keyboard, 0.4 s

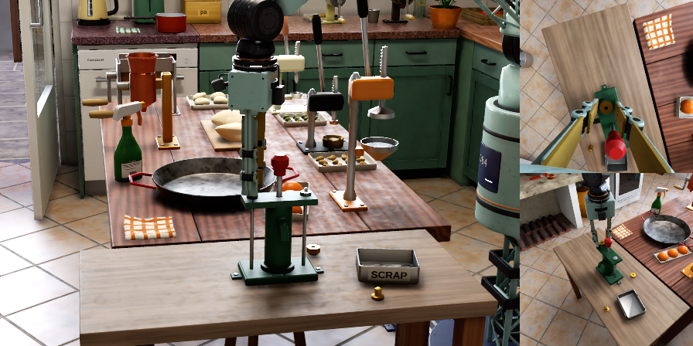R -6 581 1721, 0 100 0, 22 0 97, 42. Camera 1562, 0 31 95, 100 -1 0

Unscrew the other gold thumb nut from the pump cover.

> e14 x30
